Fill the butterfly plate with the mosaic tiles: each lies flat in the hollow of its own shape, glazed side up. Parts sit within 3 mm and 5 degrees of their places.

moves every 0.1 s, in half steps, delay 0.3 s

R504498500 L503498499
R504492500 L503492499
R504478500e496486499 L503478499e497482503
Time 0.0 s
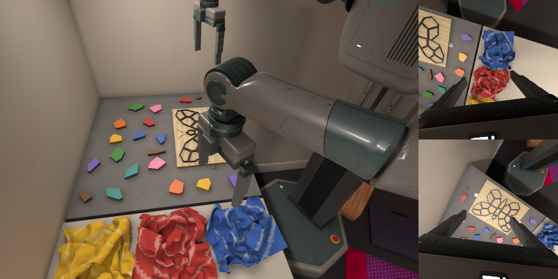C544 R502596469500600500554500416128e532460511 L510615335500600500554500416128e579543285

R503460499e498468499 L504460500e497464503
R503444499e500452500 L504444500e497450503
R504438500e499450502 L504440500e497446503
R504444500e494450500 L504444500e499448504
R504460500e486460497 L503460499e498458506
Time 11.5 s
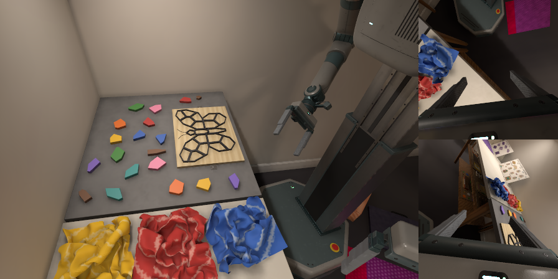C544 R583658414445541427427434518128e664589522 L586625284500600501589501454128e658535246

B511484425
B511485427
B510486432
B509488440
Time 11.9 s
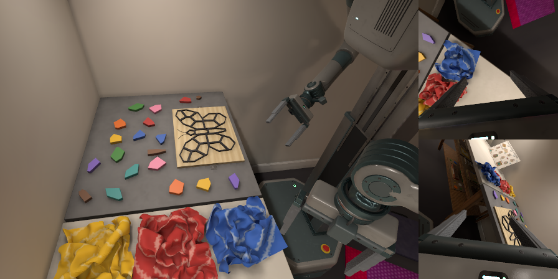C544 R579659431433541438431435532128e679589521 L557625302500600500579500438128e620535251

B507490451
B505492464
B503495479
B502499490
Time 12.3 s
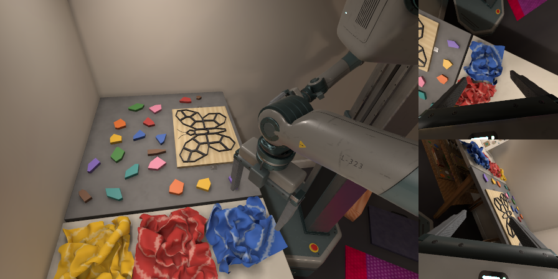C544 R578659449422541453439435545128e694589517 L530625327500600500565500424128e583535264

B505501489
B510500476
B516500460
B522500447
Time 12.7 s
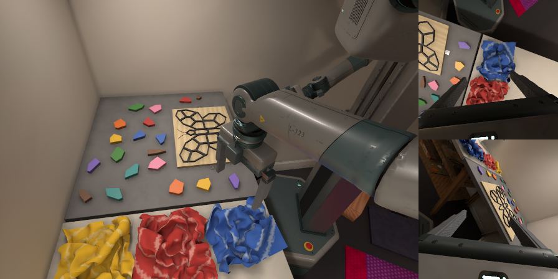C544 R578659455418540459443435549128e700589515 L522624338500600500559500419128e570535271

B527499438
B530498431
B530499427
B530499426
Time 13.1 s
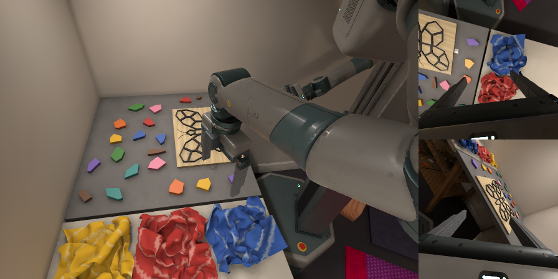C544 R576658462414540468448434555128e703589508 L508624351500600501550501413128e548535280

B529499428
B527499435
B523499444
B518499456
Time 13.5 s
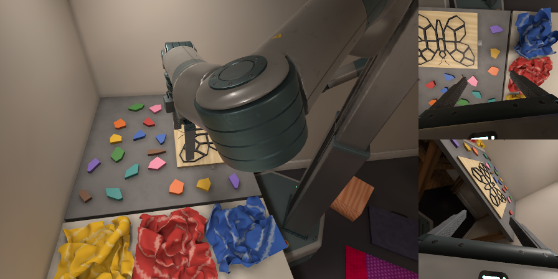C544 R572659477410541486461435565128e706589496 L482625383501600500531500405128e507535305

B512500469
B506500485
hold
hold
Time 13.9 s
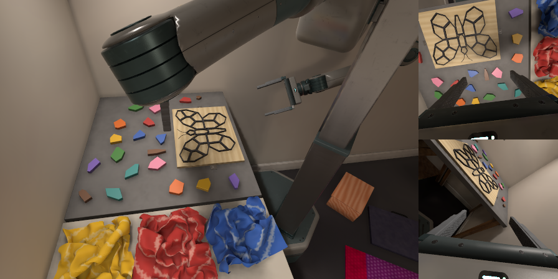C544 R572659489409541502472435570128e707589485 L467625412501600500514500401128e478535330

hold
hold
hold
hold
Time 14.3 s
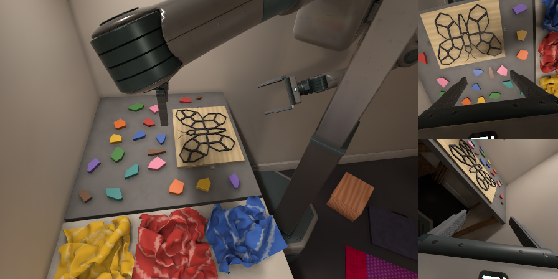C544 R573658490409541504474434571128e707589483 L466624416500600500511500401128e475535334

hold
hold
L496522509500498500460
L490550520500496500460
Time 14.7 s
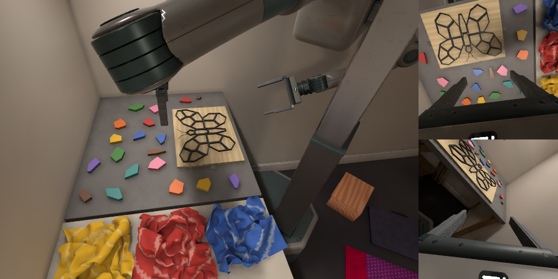C544 R572659491409541504474435571128e707589483 L466625416500600500511500401128e475535335

L481588533500492500461
L473614543500488500500
L470630551499486502500
L470636551499486502500
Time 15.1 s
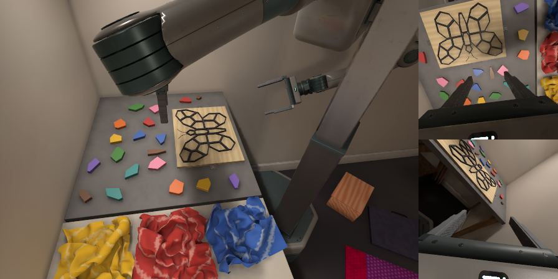C544 R572658490409541504474434571128e707589483 L465628417501600500512500401088e474538336

L474632546499488502500
L479624539499490502500
L485602529
L490578520501496503500e504544536
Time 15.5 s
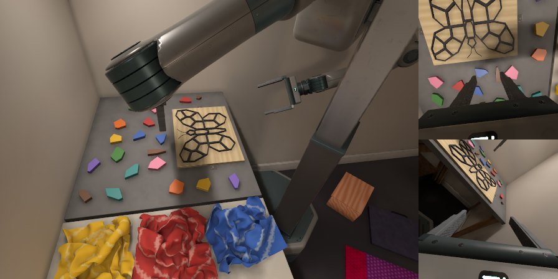C544 R572659491409541504474435571128e707589483 L460647424501600500519500402069e473552345

L495548509
L499526504
hold
L502502501
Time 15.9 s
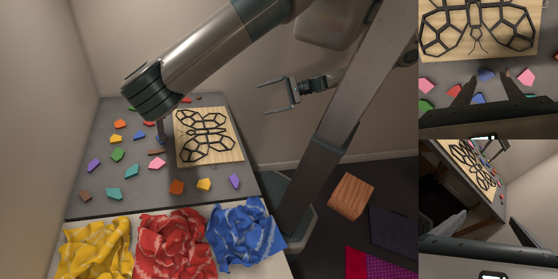C544 R572659491409541504474435571128e707589483 L457665430501600500523499403069e473564354

hold
L502498501
hold
hold
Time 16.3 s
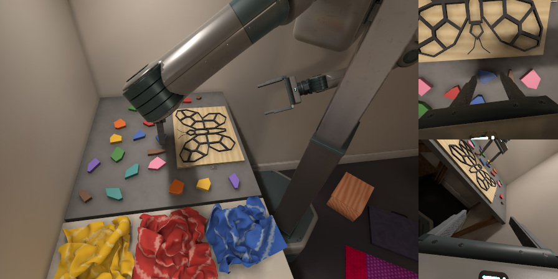C544 R572659491409541504474435571128e707589483 L457669430500600500524500403069e473565355

L503510499
L501520498500498500500
L501522498
L500516500
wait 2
L502500501
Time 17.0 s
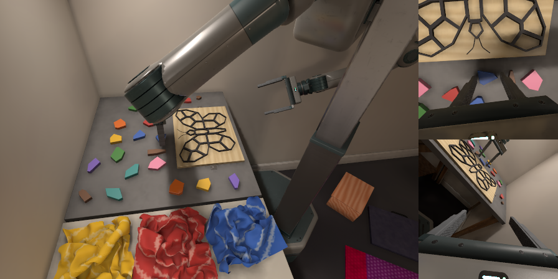C544 R572659491409541504474435571128e707589483 L457671430501600500524500403069e474567356

L502500501500500500481
hold
hold
hold
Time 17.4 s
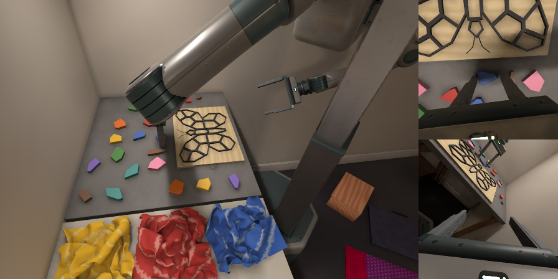C544 R572659491409541504474435571128e707589483 L457673430500600500525500403069e474567356

hold
hold
hold
hold
hold
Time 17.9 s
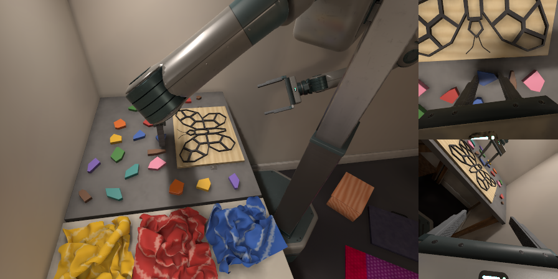C544 R572659491409541504474435571128e707589483 L456673430501600500525500403056e474568356

L502496501500500500493
L502496501500500500504
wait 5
L503476499
L506456496499502502500
L525438484499516502500
L551436466500532500500
L583450444500552500500
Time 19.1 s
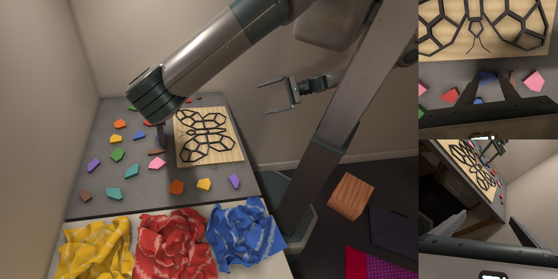C544 R572659491409541504474435571128e707589483 L457672430501600500525500403056e474567356

L609470426500568500500
L626486415500580500500
L631494413501584498500
L620498419499576497500
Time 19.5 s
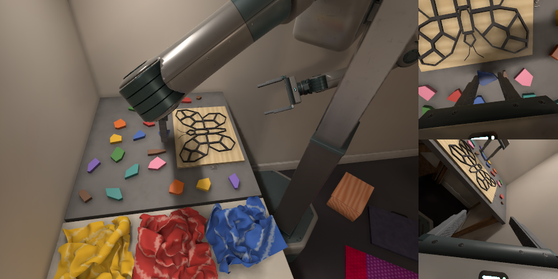C544 R572659491409541504474435571128e707589483 L462663426500600500511500401056e474561349

L603502432499564497500
L576510452498548499500
L553516467500532500500
L533518480500518500500e503500497
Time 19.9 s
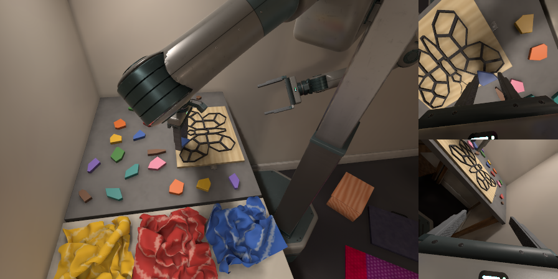C544 R572659490409541504474435571128e707589483 L482662412500600500467500406056e478553338

L516516491501510498500
L508510496
hold
hold
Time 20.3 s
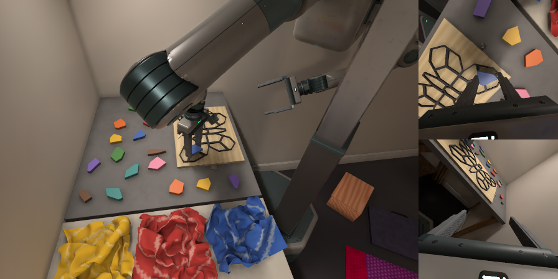C544 R572659490409541504474435571128e707589483 L492664405500600500447500415056e481551335

hold
L503508499
L503520499499500502500
L503526499
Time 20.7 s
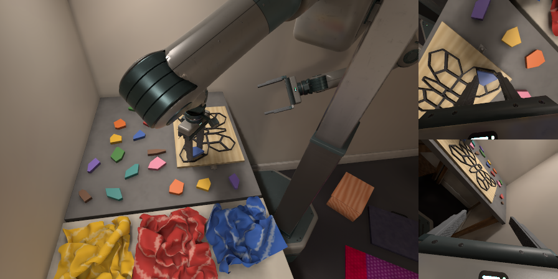C544 R572659490409541504474435571128e707589483 L493665405501600500445501417056e480551335

L502524501
L502516501
L503508499
hold
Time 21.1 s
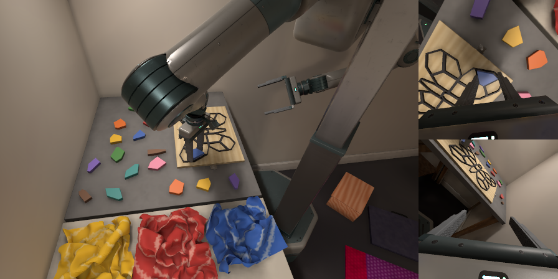C544 R572659490409541504474435571128e707589483 L493668404500600500445500417056e481553335

hold
L504500500500500500510
L504500500500500500505
hold
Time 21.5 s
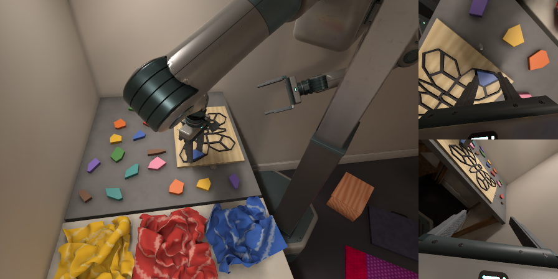C544 R572659491409541504474435571128e707589483 L493670405500600500445500416056e481554336

hold
L502490501
L502472501
L487460501
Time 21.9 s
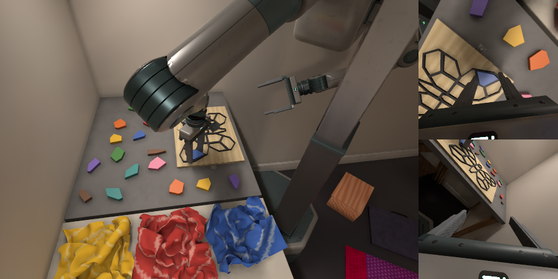C544 R572659491409541504474435571128e707589483 L493670405500600500445500416061e481554336

L463460501500502500500
L428472503500504500506
L395484506500506500500
L372494505500506500500
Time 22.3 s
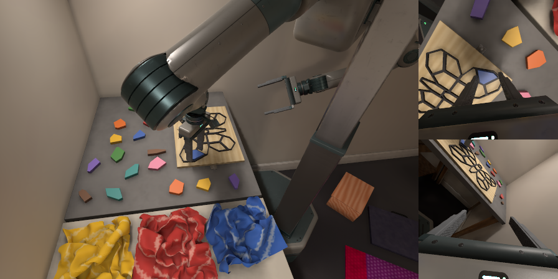C544 R572659490409541504474435571128e707589483 L492666404500600500445500416061e481553335

L357496504500508500500
L355496505500508500500
L355496505500508500500
L354496507500508500500
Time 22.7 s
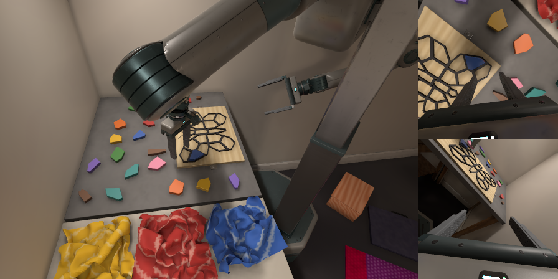C544 R572659490409541504474435571128e707589483 L476664405500600500442500418067e478548335

L355498505499508502500
L355498505499508502500
L355496505499508502500e472516551
L365502507e472520558
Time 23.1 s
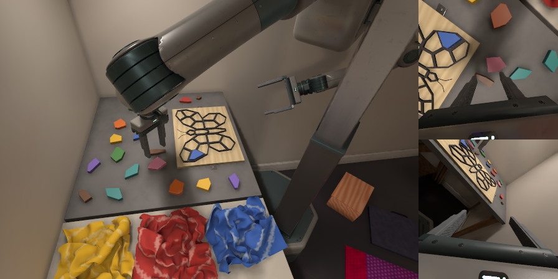C544 R572659490409541504474435571128e707589483 L452664406501600500439501421067e475548339

L381512504499506502500e473522560
L409522504e482528553
L437526502501504503500
L463522501
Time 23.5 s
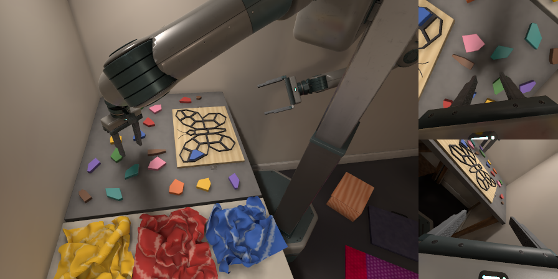C544 R572659491409541504474435571128e707589483 L429664407501600500436501423067e471551347

L481514499
L494508500
hold
hold
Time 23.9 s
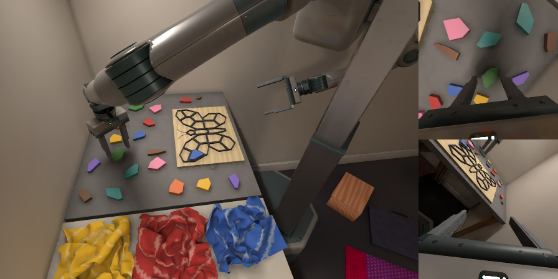C544 R572659491409541504474435571128e707589483 L418668407501600501434501425067e468555355

hold
hold
L500508500
L499518497
L499520497
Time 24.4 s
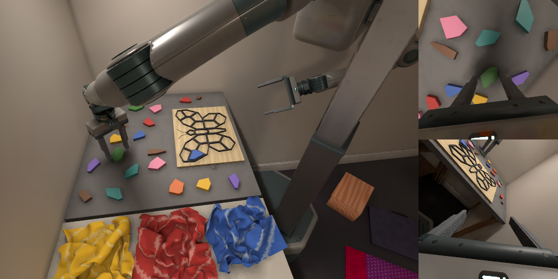C544 R572659491409541504474435571128e707589483 L418669407500600501434501425067e468556356

L501516498
L502508501
hold
hold
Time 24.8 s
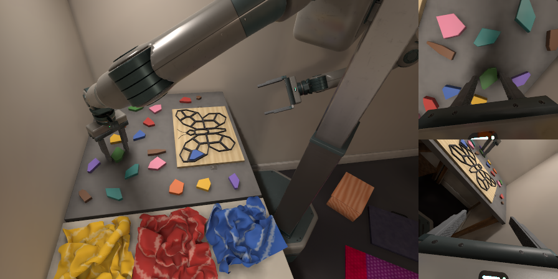C544 R572659491409541504474435571128e707589483 L417672407501600501434501425067e468557357

L502498501500500500481
hold
hold
hold
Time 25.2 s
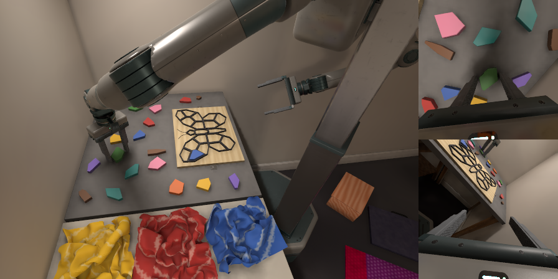C544 R572659491409541504474435571128e707589483 L417673407500600501434501425067e468558358

L502494501
L502476501499500502493
L506454502
L524436511
L548434525500502500500
L580450543501504498500
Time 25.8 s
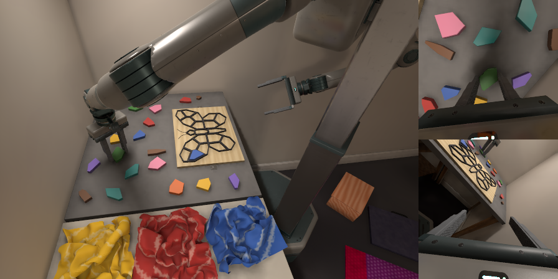C544 R572659491409541504474435571128e707589483 L417672407500600501434501425053e468558358

L604470558
L620486567501504498500
L626494569501506498500e502506501
L628496569
